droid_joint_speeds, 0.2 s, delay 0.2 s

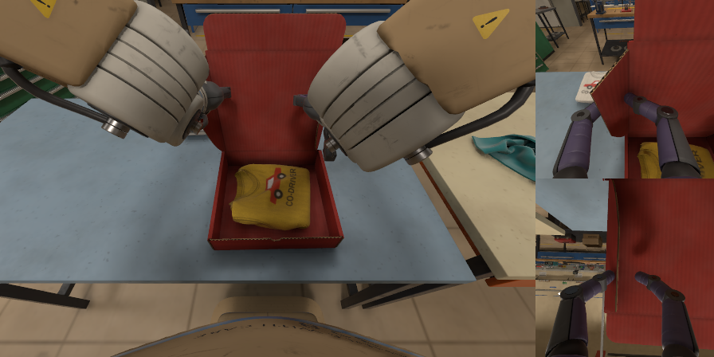R joints 144 -8 -123 123 -73 -27 132, 493 -107 252, 90 -3 -43, 4 100 0, 29, tips 0 -23 146, 0 23 147. L joints 143 -5 -128 120 -67 -29 -55, 518 125 254, 91 4 -42, 4 -100 0, 3, tips 0 7 144, 0 -13 145. Torso joints 422. Base. Head 0 52. Camera 104 0 484, 61 0 -79, 0 -100 0

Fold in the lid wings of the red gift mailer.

[0.01, 0.06, -0.02, 0.08, -0.01, -0.04, 0.02, 0.75, 0.000, -0.012, 0.000, 0.000, 0.009, 0.000, 0.00, 0.00, 0.00, 0.00, 0.00, 0.00, 0.00, 1.00, 0.000, 0.000, 0.000, 0.000, 0.000, 0.000, 0.000, 0.000, 0.000, 0.00, 0.00, 0.00]
